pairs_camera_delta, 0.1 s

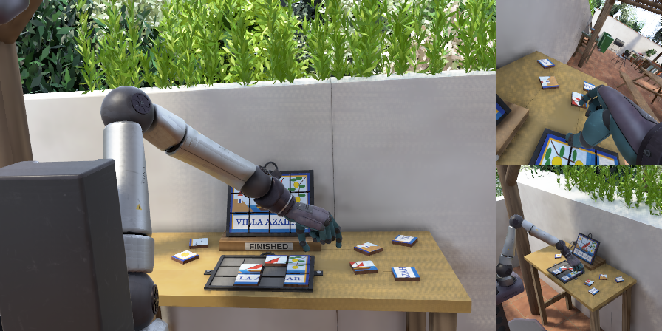R 182 195 1184, 28 89 37, 94 -17 -29, 43, tips 15 7 124, 15 87 125, 6 43 74, -10 40 66, -21 39 59. Base. Camera 500, -6 -98 -20

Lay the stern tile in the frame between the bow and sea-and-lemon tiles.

position x=+19 y=+4 z=-7 rotation rx=+3.9 ry=+17.8 rz=+4.1 thumb thumb_x=+0 thumb_y=+0 thumb_z=+0 index index_x=+0 index_y=+0 index_z=+0 middle middle_x=+0 middle_y=+0 middle_z=+0 ring ring_x=+0 ring_y=+0 ring_z=+0 little little_x=+0 little_y=+0 little_z=+0
